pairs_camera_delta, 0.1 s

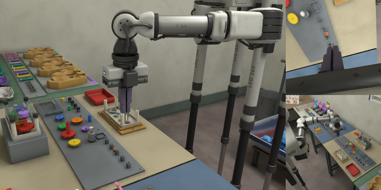R -49 35 756, -3 93 37, 89 -14 42, 2. Base. Camera 457, 3 -93 -38

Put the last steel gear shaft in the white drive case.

position x=-9 y=-32 z=+45 rotation rx=+0.4 ry=+0.0 rz=+0.0 grip=-2 | base forward=+0 left=+0 turn_left=+0.0
